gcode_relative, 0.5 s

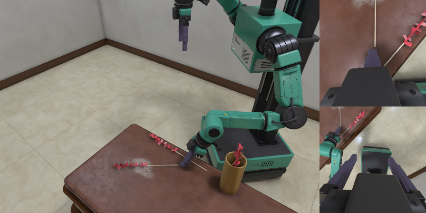R 413 74 443, 0 0 -100, 0 -100 0, 80. L 444 342 15, 47 0 -88, 0 -100 0, 0. Camera 576 932 812, -5 -78 -62, -100 9 -3

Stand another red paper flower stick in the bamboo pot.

T2 G91 G1 X23.1 Y-3.1 Z22.8 A-0.2 B1.9 C-0.7 S11.8
